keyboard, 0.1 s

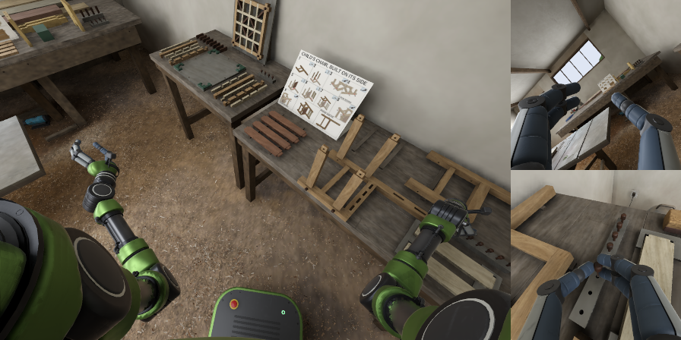R 769 754 270, 74 63 -25, -32 0 -95, 4, tips 0 -10 145, 12 10 146, -12 11 146. L -608 585 514, -63 -30 71, 35 71 61, 45, tips 0 32 146, 12 -30 146, -12 -31 146. Base. Head 8 55. Camera 1630, 0 82 57, 100 0 0

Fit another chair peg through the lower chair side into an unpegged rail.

R> a22 r2 w2 q1 j3 x3 L> x1
